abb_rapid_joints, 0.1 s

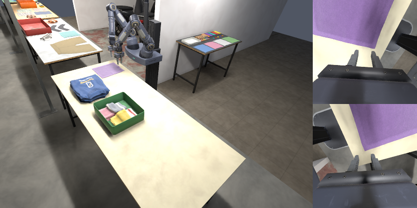R joints -4 34 5 130 -56 28 -20, 340 -157 100, 3 0 -100, 98 -17 3, 37. L joints -16 41 7 118 -44 36 -15, 377 73 116, 2 0 -100, -97 -24 -2, 38. Torso joints 576. Base. Camera 1211 1706 1045, -51 -57 -64, -78 62 8
T_ROB_R: MoveAbsJ [-4.2,33.8,5.1,130.3,-55.6,28.3,-19.8], vmax, fine, tool0;
T_ROB_R: g_MoveTo 36.6;
T_ROB_L: MoveAbsJ [-15.8,40.6,7.5,118.1,-43.7,36.2,-15.4], vmax, fine, tool0;
T_ROB_L: g_MoveTo 38.4;
Set_torso [576.2];
Set_base [0.0,0.0,0.0];

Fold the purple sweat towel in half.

T_ROB_R: MoveAbsJ [-5.5,32.5,5.6,129.4,-50.8,30.6,-15.1], vmax, fine, tool0;
T_ROB_R: g_MoveTo 40.6;
T_ROB_L: MoveAbsJ [-15.2,41.9,7.2,112.1,-39.4,40.0,-13.0], vmax, fine, tool0;
